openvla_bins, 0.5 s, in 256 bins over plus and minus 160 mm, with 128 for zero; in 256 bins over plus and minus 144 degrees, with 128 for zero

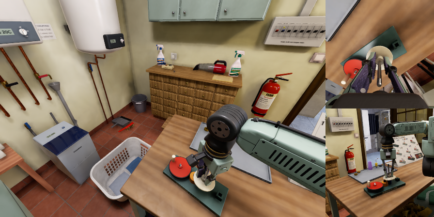R 147 235 423, 0 83 56, 29 54 -79, 20. Base. Camera 1354, 0 -82 -57

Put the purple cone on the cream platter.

128 128 128 128 128 128 68 128 128 128
